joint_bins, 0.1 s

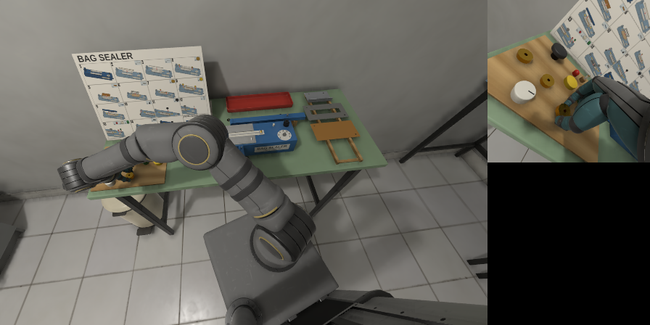R joints -23 48 44 80 -73 73 108, 455 350 805, -1 0 -100, 92 -38 0, 9, tips 13 24 104, 13 56 105, 6 36 60. Torso joints 415. Base. Head -25 57. Camera 3 130 1374, 49 -23 -84, -42 -91 0

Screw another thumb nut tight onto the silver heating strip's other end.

145 112 136 146 132 119 120 0 128 128 128 128 128 128 128 128 127 128 128 128 128 128 128
